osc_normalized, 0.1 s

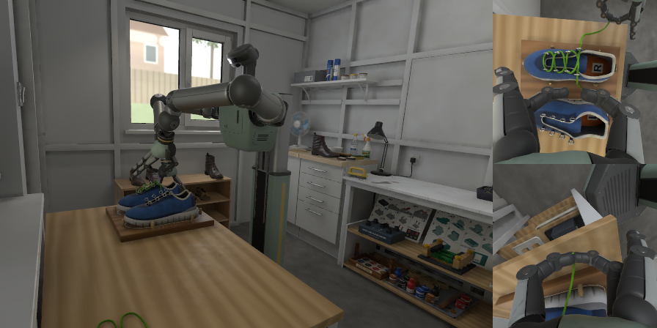R 390 -146 809, -1 17 -98, -94 32 7, 0, tips 0 -8 129, 23 83 143, 0 3 130, -23 89 140. L 495 70 968, 1 -43 -90, -100 -1 -1, 15, tips 0 17 129, 23 -96 135, 0 -16 130, -23 -102 129. Base. Camera 821 1224 1216, -53 -83 -17, -85 53 5

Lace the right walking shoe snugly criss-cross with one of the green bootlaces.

[0.001, 0.013, -0.023, 0.000, 0.000, 0.000, 1.00, 0.000, -0.018, 0.010, 0.000, 0.017, -0.010, 0.000, 0.025, 0.023, 0.000, 0.011, -0.009, 0.000, 0.000, 0.000, 0.000, 0.000, 0.000, 0.76, 0.000, 0.000, 0.000, 0.000, 0.000, 0.000, 0.000, 0.000, 0.000, 0.000, 0.000, 0.000, 0.000, 0.000, 0.000]
